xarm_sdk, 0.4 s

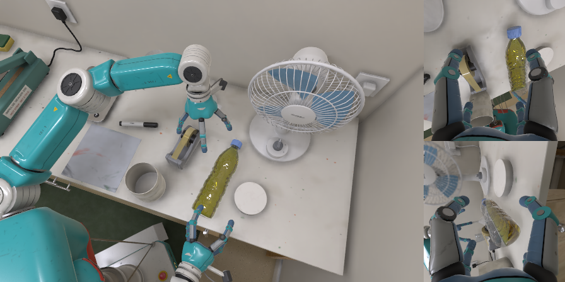R 484 -5 941, 76 57 -31, -60 43 -67, 126, tips 0 -61 123, 61 0 123, 0 92 111, -61 0 123. L 575 232 1014, -6 -26 -96, 91 -41 5, 126, tips 0 73 123, 73 0 123, 0 -73 123, -73 0 123. Camera 453 -73 1660, 18 37 -91, 89 -45 -1
right.set_servo_cartesian([483.9, -4.7, 940.7, -114.9, 42.0, -70.1])
right.set_gripper_position(850)
right.move_thumb(0.0, -61.1, 123.0)
right.move_index(60.9, 0.0, 122.7)
right.move_middle(0.0, 92.4, 111.2)
right.move_ring(-61.1, 0.0, 123.0)
left.set_servo_cartesian([575.5, 232.0, 1014.5, 176.9, 15.3, 65.0])
left.set_gripper_position(850)
left.move_thumb(0.0, 72.8, 123.2)
left.move_index(72.7, 0.0, 123.0)
left.move_middle(0.0, -72.7, 122.9)
left.move_ring(-72.6, 0.0, 123.4)

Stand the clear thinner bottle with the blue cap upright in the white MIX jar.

right.set_servo_cartesian([534.6, -67.1, 959.6, -114.7, 41.5, -69.8])
right.set_gripper_position(763)
right.move_thumb(0.0, -61.0, 123.1)
right.move_index(61.2, 0.0, 122.8)
right.move_middle(0.0, 64.4, 123.0)
right.move_ring(-60.7, 0.0, 123.1)
left.set_servo_cartesian([582.4, 161.4, 973.8, 178.1, 20.4, 79.0])
left.move_thumb(0.0, 72.2, 123.2)
left.move_index(72.6, 0.0, 123.1)
left.move_middle(0.0, -72.6, 123.0)
left.move_ring(-72.5, 0.0, 123.4)
